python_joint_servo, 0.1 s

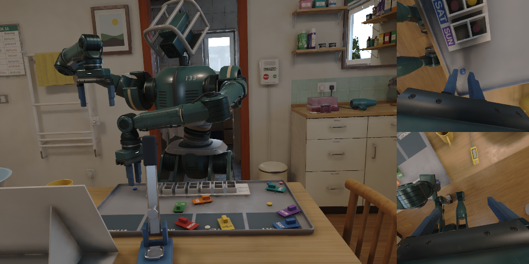R joints 136 55 -107 117 -58 98 -120, 351 -224 1111, 0 0 -100, 0 -100 0, 110. L joints 82 2 -97 88 -98 83 -18, 392 -78 838, 0 1 -100, 97 -26 0, 24. Torso joints 359. Base. Camera 1239 435 1191, -94 -30 -19, -29 95 -5
right.servo_j([2.366, 0.960, -1.864, 2.039, -1.010, 1.705, -2.091])
right.gripper.move(0.110)
left.servo_j([1.423, 0.027, -1.688, 1.527, -1.715, 1.450, -0.316])
left.gripper.move(0.024)
torso.move(0.359)
base.move(0.000, 0.000, 0.000)

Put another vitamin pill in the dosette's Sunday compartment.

right.servo_j([2.366, 0.961, -1.864, 2.040, -1.011, 1.705, -2.092])
left.servo_j([1.410, 0.021, -1.700, 1.522, -1.733, 1.432, -0.337])
